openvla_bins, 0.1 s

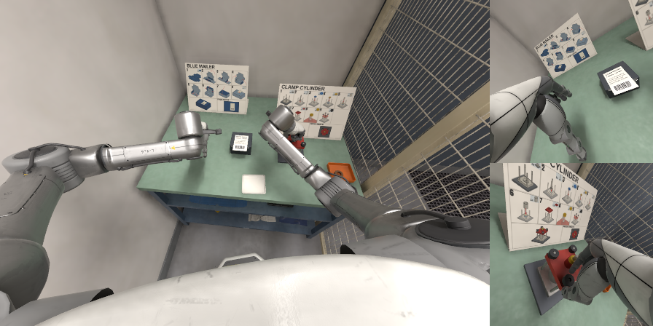R 228 -111 831, 0 58 82, 87 -40 28, 17, tips 15 27 134, 16 75 135, 7 47 80, -11 43 71. L -173 -86 731, 0 58 81, 16 80 -57, 104, tips 9 10 133, 25 -112 135, 6 -113 135, -11 -113 131. Base. Camera 755, 0 -58 -82

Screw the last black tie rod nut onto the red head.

128 128 128 128 116 111 44 128 128 128 128 128 128 128 128 128 128 128 128 128 128 128 128 128 128 255 128 128 128 128 128 128 128 128 128 128 128 128 128 128 128
